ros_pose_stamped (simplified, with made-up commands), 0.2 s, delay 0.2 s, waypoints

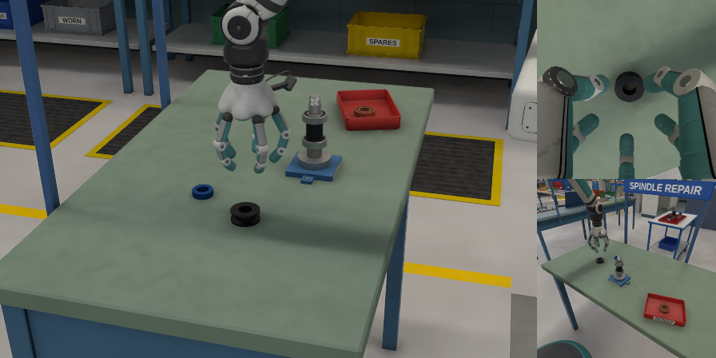R 616 91 124, 0 -1 -100, -14 99 -1, 68, tips 0 -42 146, 40 -13 146, 25 34 146, -25 35 146, -40 -13 147. Base. Camera 91 1225 724, 35 -81 -46, -92 -39 -2
pose: {position: {x: 0.6160, y: 0.0915, z: 0.1241}, orientation: {x: 0.069, y: -0.998, z: 0.003, w: 0.002}}
gripper: {position: 0.0684}
thumb: {thumb_x: 0.0000, thumb_y: -0.0418, thumb_z: 0.1463}
index: {index_x: 0.0399, index_y: -0.0130, index_z: 0.1461}
middle: {middle_x: 0.0251, middle_y: 0.0339, middle_z: 0.1463}
ring: {ring_x: -0.0247, ring_y: 0.0347, ring_z: 0.1462}
little: {little_x: -0.0395, little_y: -0.0130, little_z: 0.1466}
base: {forward: 0.0000, left: 0.0000, turn_left: 0.000}

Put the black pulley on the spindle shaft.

pose: {position: {x: 0.6203, y: 0.1120, z: 0.0587}, orientation: {x: 0.069, y: -0.998, z: 0.000, w: -0.002}}
gripper: {position: 0.0681}
index: {index_x: 0.0400, index_y: -0.0131, index_z: 0.1460}
middle: {middle_x: 0.0251, middle_y: 0.0336, middle_z: 0.1463}
ring: {ring_x: -0.0245, ring_y: 0.0345, ring_z: 0.1461}
little: {little_x: -0.0396, little_y: -0.0135, little_z: 0.1465}
base: {forward: -0.0006, left: 0.0006, turn_left: 0.000}
